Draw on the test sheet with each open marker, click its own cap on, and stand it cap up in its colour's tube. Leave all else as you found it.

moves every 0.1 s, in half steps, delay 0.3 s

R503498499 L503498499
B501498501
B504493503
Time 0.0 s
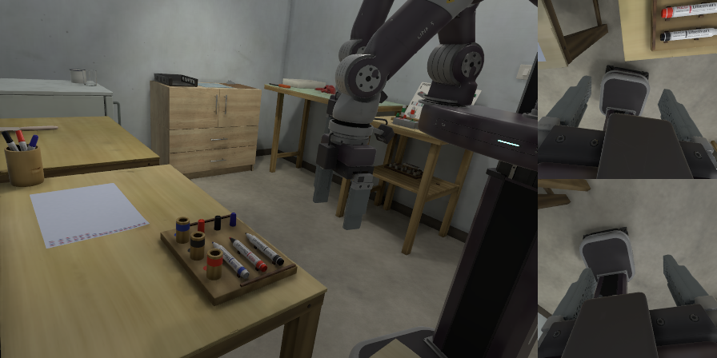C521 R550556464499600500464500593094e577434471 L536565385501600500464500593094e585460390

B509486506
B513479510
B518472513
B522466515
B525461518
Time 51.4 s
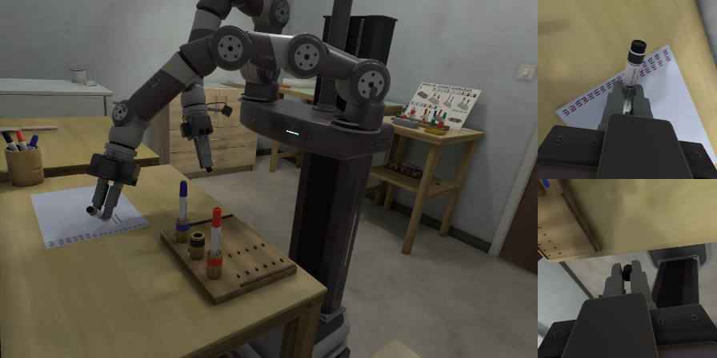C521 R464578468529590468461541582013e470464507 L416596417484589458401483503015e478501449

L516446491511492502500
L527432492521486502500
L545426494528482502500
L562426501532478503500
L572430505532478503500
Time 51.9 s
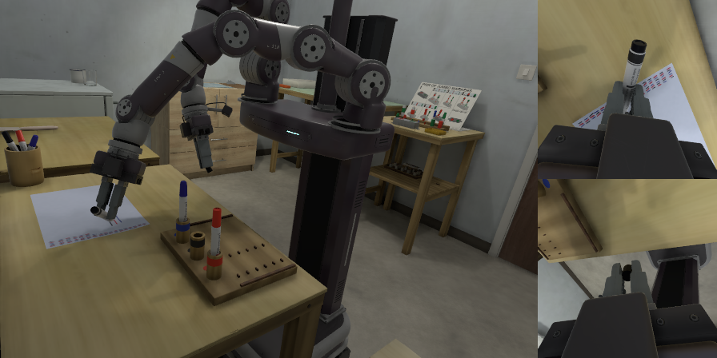C521 R464578468529590468461541582013e470464507 L421592411485589458401484502015e481492445

L573436506530480501500
L572442505530480501500
L570446504529480503500
L568452503528480505500
R502496497e496498495 L568460500528480505500
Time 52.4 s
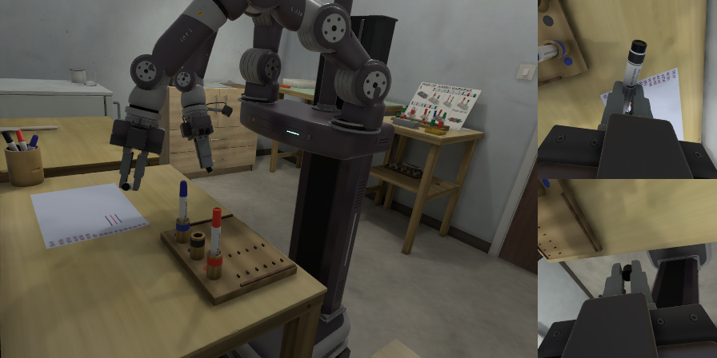C521 R465578468529590468461541582013e470464507 L437573411487597481404483478014e493470439

R502484475496504495500e489492485 L565468496527482506500e526478484
R502470448491506489500e486490478 L562476494526482508500e546470475
R500458422487508484500 L559484492525480510500e544476474
R499446405485512480500 L556490489524480511500
R499440398484512477500 L552498487521480512500
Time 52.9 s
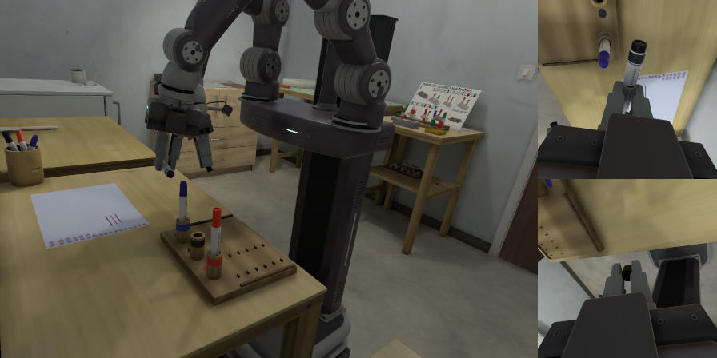C521 R465578467529590468462542582013e469463506 L453562412484599501410486459014e507456433

R500440396482512476500 L552504484520480514500
R500440396480512476500 L551508482520480514500
R500440396481514478500 L550512481520480514500
R505442397481512478500 L552514480521478515500
R511452399483512479500 L559516477523476516500
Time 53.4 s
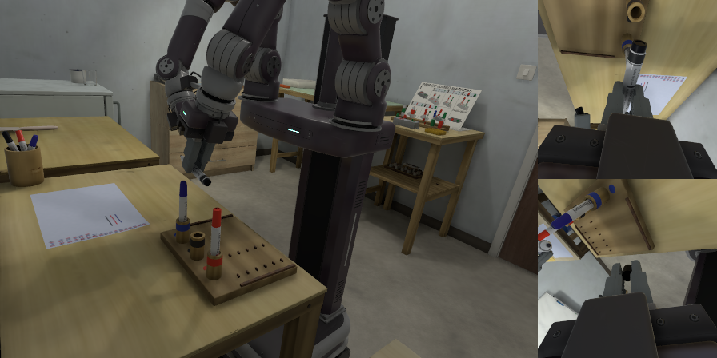C521 R464564441541579454479557579013e466462498 L469560409470594519422487439014e519452426

R528476413487510484500 L560516476523474516500
R545500431492506490500 L557514476523476516500
R544512457 L547512484518480512500
R532514478 L532508488513486509500
R514508493 L517504497507494505500
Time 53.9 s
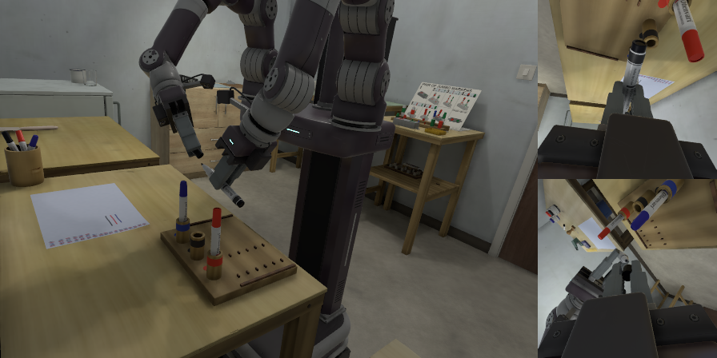C521 R467552415549563440499569572013e466466489 L483564403452583529438491422014e529456415

R504502501 L504500501502498501500
R501498503
hold
hold
R501498503498500499500
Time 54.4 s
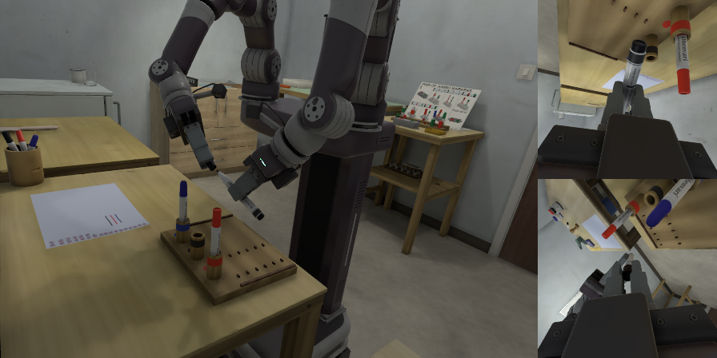C521 R474555408549561438501571571013e468469485 L491566400443576531448496415015e535460409

R503500502
R506502502
R511504498
R517508492
R521512490
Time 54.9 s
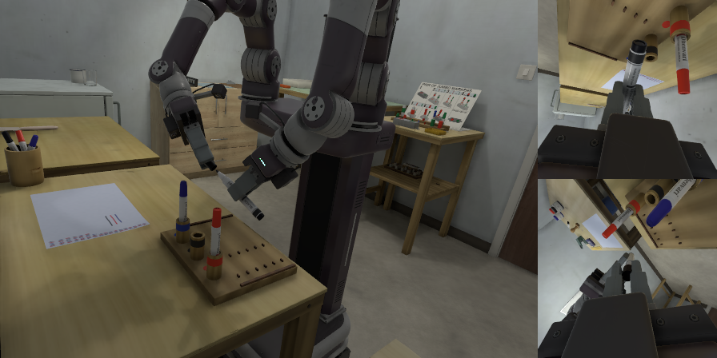C521 R474555408550561438501571570013e468469485 L491566400443576531448496415015e535459409

R522512489
R522512489
R521510490
R517508492
R516508494 L497496505501500503500
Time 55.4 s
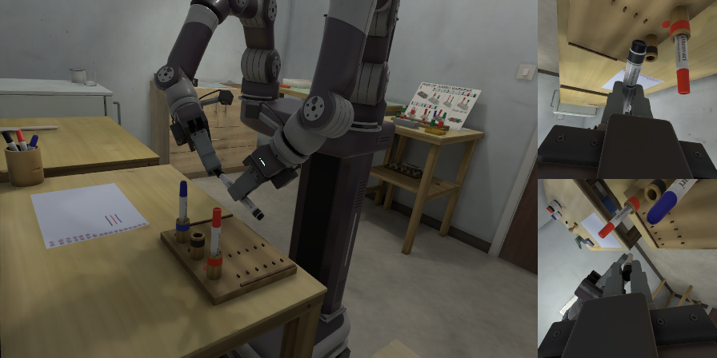C521 R479558406550561438501571570013e470471483 L491566400443576531448496415015e535459409

R515508496
R515508496
R511504498
R502498504
R496494509
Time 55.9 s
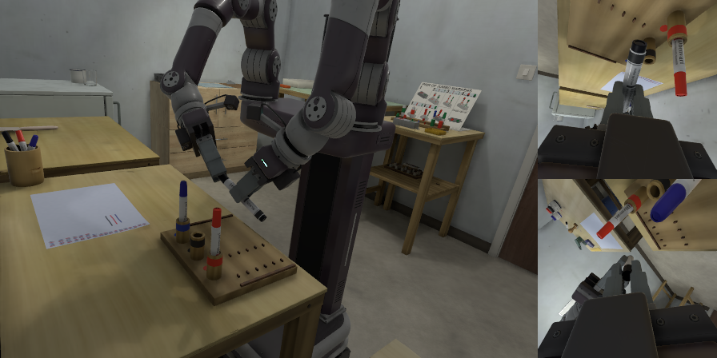C521 R481560404549561437501571570013e472473482 L492567399444577530448496415015e536459408

R493494510
R494494508
L501498503
hold
hold
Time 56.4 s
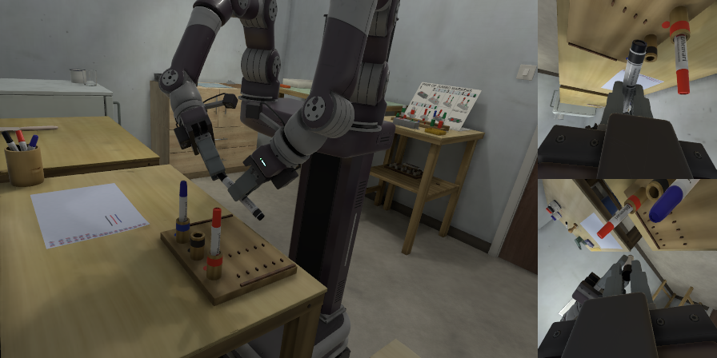C521 R480559404549561438501571570013e471472482 L491566400443576531448496415015e535459409

L502498501500500500513
hold
hold
hold
R500498500501496503500 L508488498
R498496499502492511500 L524470490498502499500
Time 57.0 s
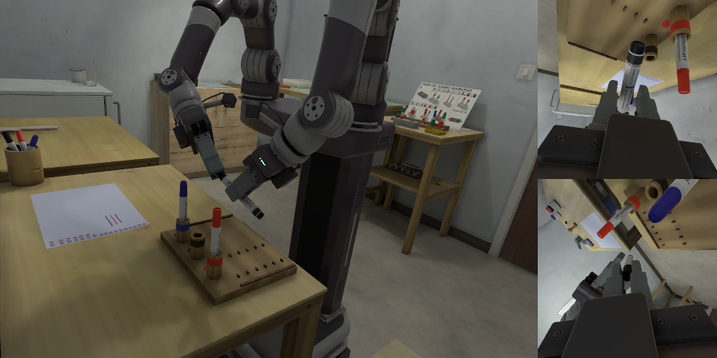C521 R480559405550561438501571570013e471472482 L491566400443576531448496415028e535459409

R496494495503488521500 L540468481496506495500
R497492493505484528500 L553480476489512488500
R496492492507480532500 L557498473486518481500
R494492491506480533500 L552514477484522477500
R492492490506480533500 L546524478482524476500
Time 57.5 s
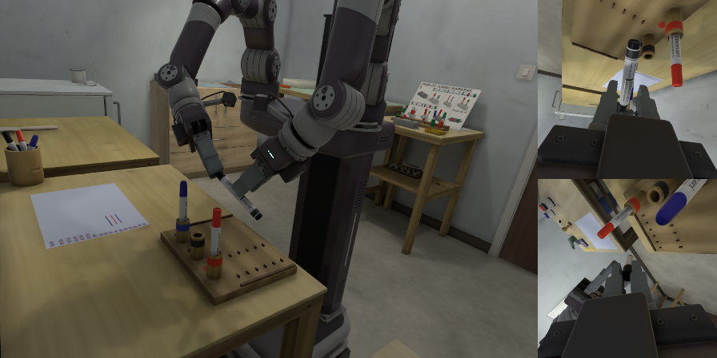C521 R479558404548565441492570571013e471471482 L495562397444577531446495416028e539456410

R491490492507480532500 L545526480482524476500
R491490492507482532500 L546524478482524476500
R494490491505482532500 L546524478482522476500
R494490491505480532500 L540522481483520479500
R491490492506480533500 L528516488487516484500
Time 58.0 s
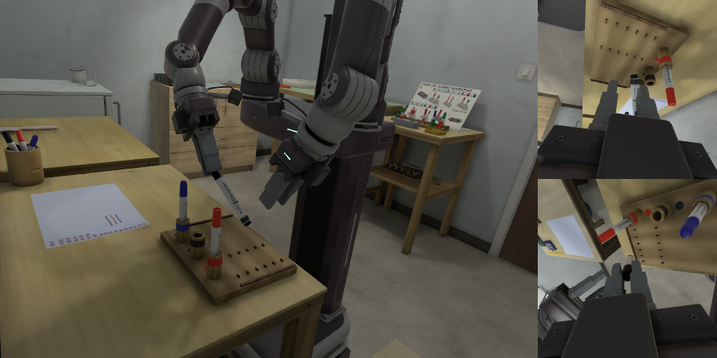C521 R478557401536581454459558571013e475466479 L509565391465589528431496428028e540455410

R490488490506480533500 L517508492492510490500
R491490492506480533500 L508502498
R492488490506480533500
R491488489506482533500
R491492492506482531500
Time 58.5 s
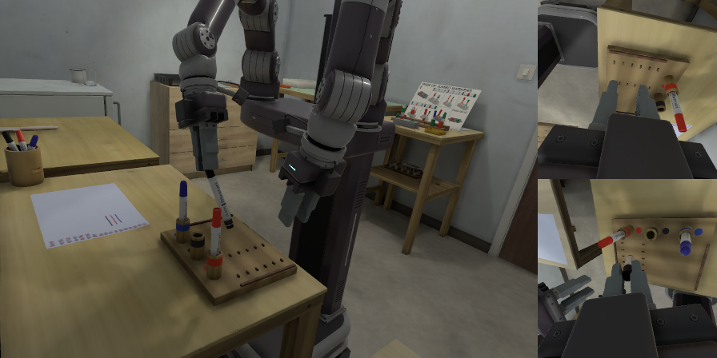C521 R476554398517592464433538563013e480464475 L518570386483596521420499440028e539456409

R492502494506480531500
R492508497505482528500
R496514502504488522500
R498510503503492514500
R499504504
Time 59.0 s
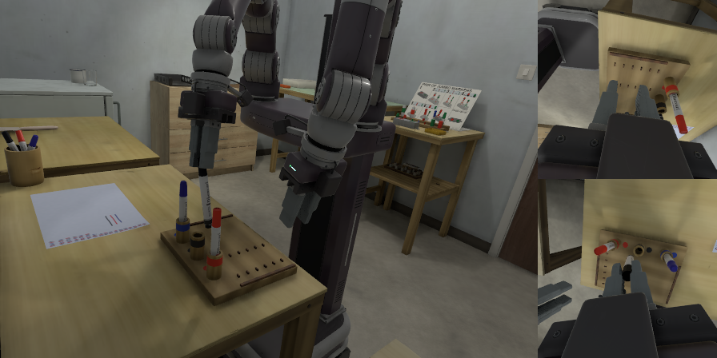C521 R473553395496595471415512551013e485464472 L518570386484597521420500441028e539456409

hold
hold
hold
hold
hold
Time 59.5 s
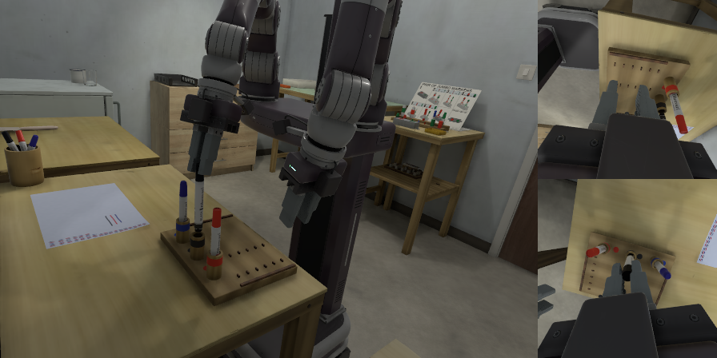C521 R473555395487595472411501545013e487466471 L518570386484597521420500441028e539456409

R499498504
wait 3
R501504503499500502500e502512501 Le503506507
R500510500
R500516500499500502500
R500520500
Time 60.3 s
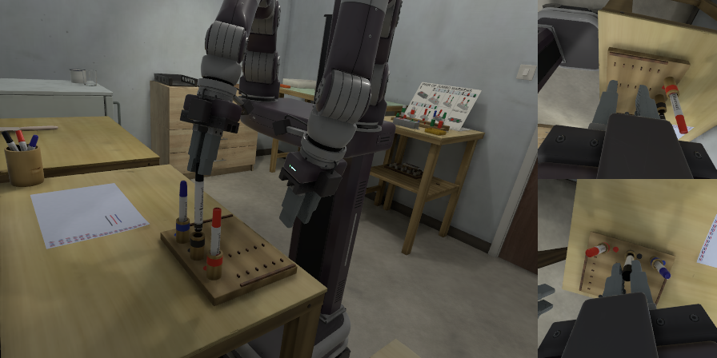C521 R472555395487595472411501545013e487466471 L518570386484597521420500441028e539456409

R501534503
R499540504
R499540504
R499536504
R501526503
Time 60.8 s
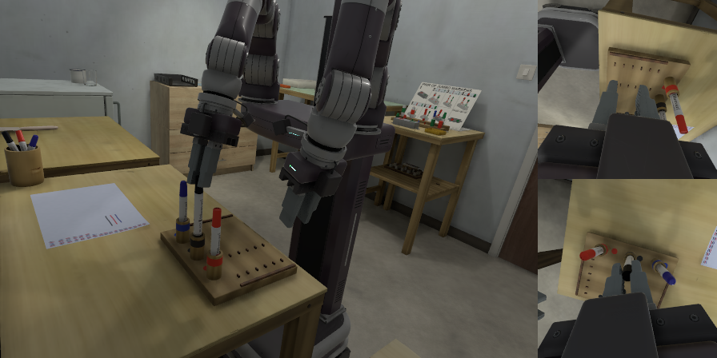C521 R472562395486595472411500545013e487470469 L518570386484597521420500441028e539457410

R501514503
R501506503
hold
hold
hold
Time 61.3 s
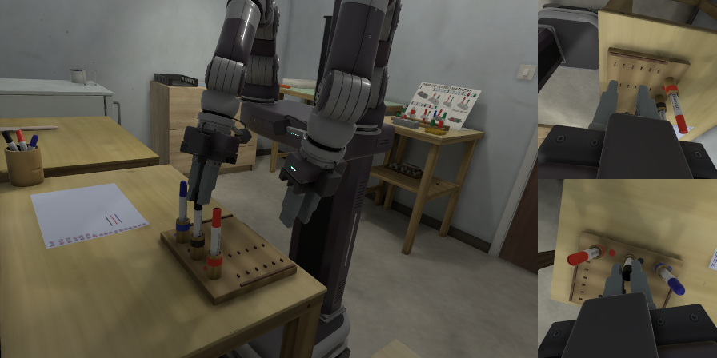C521 R472570395486595472411500545013e487474467 L518570386484597521420500441028e539457410

R501498503500500500521
hold
hold
hold
R504494512
R512488528
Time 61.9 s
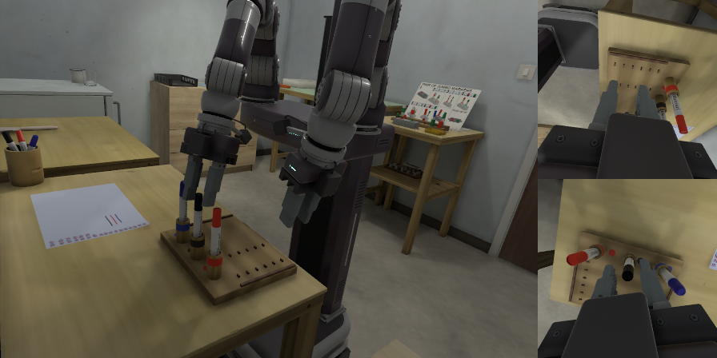C521 R473570395486595472411500545034e487475467 L518570386484597521420500441028e539457410

R522480546
R532470560
R535464570
R533462569
R528466558
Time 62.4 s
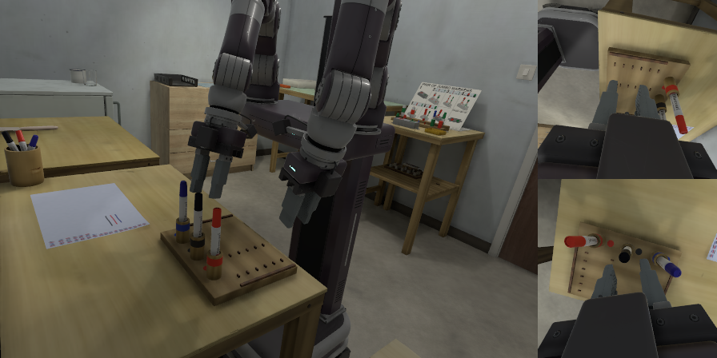C521 R476567401486595472411500545034e488470470 L518570386484596521420500441028e539457410

R521472543
R514482526
hold
hold
hold
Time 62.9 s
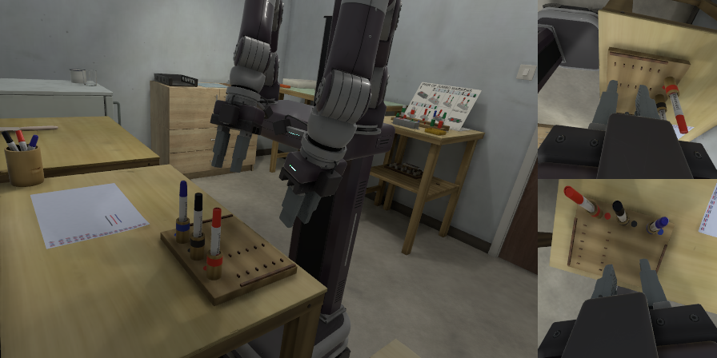C521 R483559415486595471411501545034e493458483 L518570386484596521420500441028e539457409

hold
hold
hold
R501498503
hold
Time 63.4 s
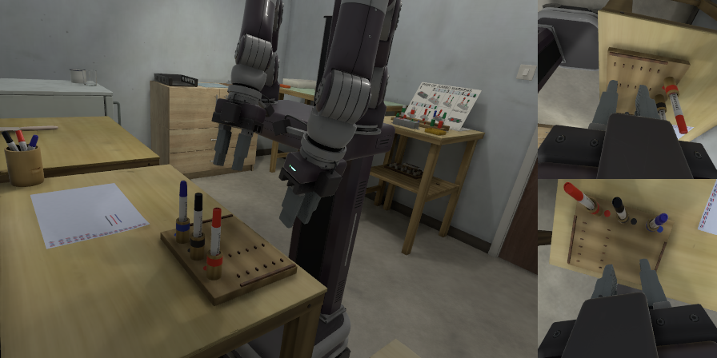C521 R483559416486595472411500545034e493458484 L518570386484597521420500441028e539457409

hold
hold
hold
hold
hold
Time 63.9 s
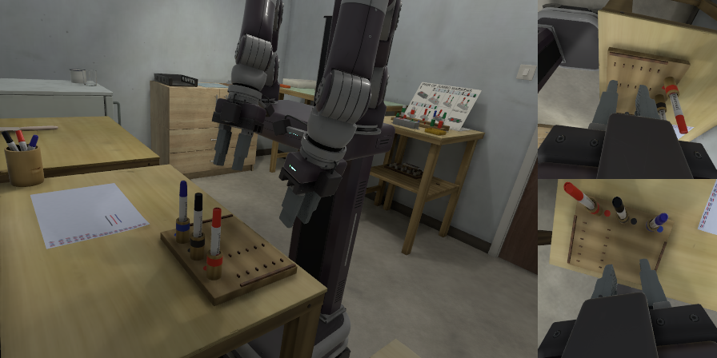C521 R483559416486595472411500545034e493458484 L518570386484597521420500441028e539457409

done
